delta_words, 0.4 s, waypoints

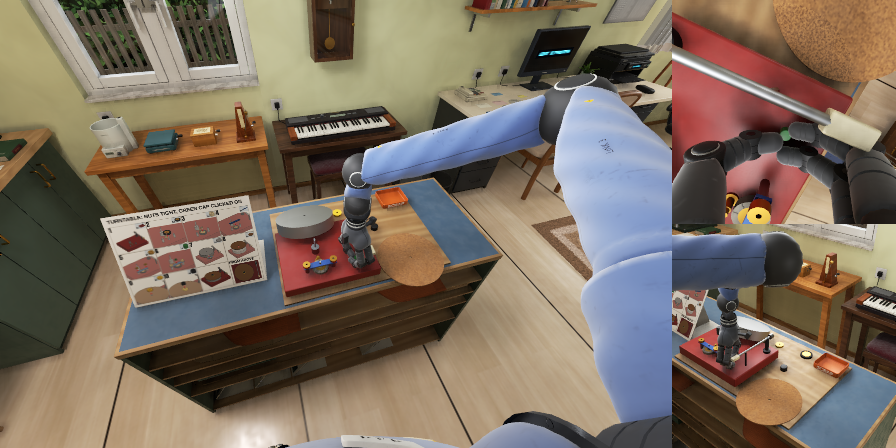R 60 759 563, 1 100 0, 59 0 -81, 0, tips 0 -13 160, 15 14 162, -15 2 158. Base. Head -7 46. Camera 1679, 0 72 69, 100 0 0

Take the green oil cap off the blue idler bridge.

R right 0 tipaway 0 open 6t500496500i500504500m500504500 B500500500
